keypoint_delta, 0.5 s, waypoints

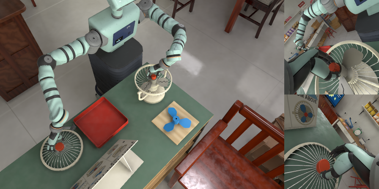R -441 1138 387, 0 100 0, -54 0 -84, 58, tips 13 4 105, 18 75 106, 3 75 106. L 75 1050 782, 0 100 0, 98 0 18, 27, tips 13 -19 105, 17 -59 105, 3 -59 106. Base. Camera 1230, 1 85 53, 100 -1 0

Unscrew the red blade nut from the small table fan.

R500500500t500500500i500501500m500500500 L500500500480501504519501498t501489498i500506498m501506498 B500500500
